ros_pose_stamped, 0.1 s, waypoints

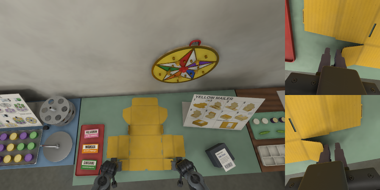R 124 -219 35, 0 -1 -100, 1 -100 1, 15. L 118 169 35, 0 0 -100, 2 -100 0, 14. Base. Head 0 69. Camera 216 0 1031, 36 0 -93, 0 -100 0
right_pose: {position: {x: 0.1238, y: -0.2192, z: 0.0351}, orientation: {x: 1.000, y: 0.007, z: 0.001, w: 0.004}}
right_gripper: {position: 0.0145}
left_pose: {position: {x: 0.1182, y: 0.1690, z: 0.0353}, orientation: {x: -1.000, y: -0.009, z: 0.001, w: 0.002}}
left_gripper: {position: 0.0143}
base: {forward: 0.0000, left: 0.0000, turn_left: 0.000}
head: {pan: 0.001, tilt: 1.199}

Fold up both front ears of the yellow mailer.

right_pose: {position: {x: 0.1238, y: -0.1926, z: 0.0590}, orientation: {x: 1.000, y: 0.007, z: 0.001, w: 0.000}}
right_gripper: {position: 0.0161}
left_pose: {position: {x: 0.1182, y: 0.1426, z: 0.0591}, orientation: {x: -1.000, y: -0.008, z: 0.000, w: 0.000}}
left_gripper: {position: 0.0159}
base: {forward: -0.0001, left: 0.0001, turn_left: 0.000}
head: {pan: 0.004, tilt: 1.198}
